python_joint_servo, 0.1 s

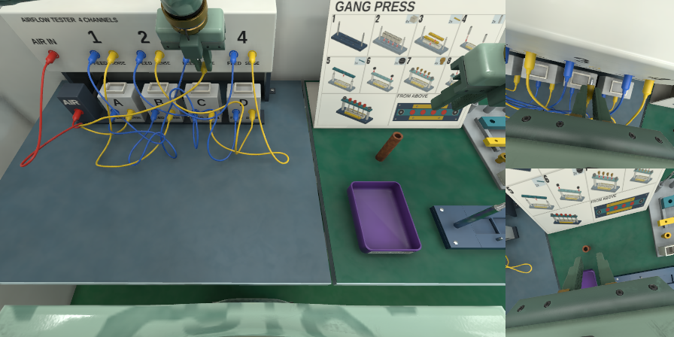R joints 129 75 -115 125 -124 89 -156, 466 -340 211, 35 0 -94, 0 -100 0, 26. L joints 111 23 -106 86 -120 84 -140, 609 106 183, 33 0 -94, 0 -100 0, 12. Torso joints 289. Base. Head 0 59. Camera 154 0 508, 51 0 -86, 0 -100 0
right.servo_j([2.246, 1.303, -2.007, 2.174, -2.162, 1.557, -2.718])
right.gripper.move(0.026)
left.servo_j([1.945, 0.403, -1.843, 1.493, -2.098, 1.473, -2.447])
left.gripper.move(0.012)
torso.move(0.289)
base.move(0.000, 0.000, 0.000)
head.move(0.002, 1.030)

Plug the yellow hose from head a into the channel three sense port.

left.gripper.move(0.000)
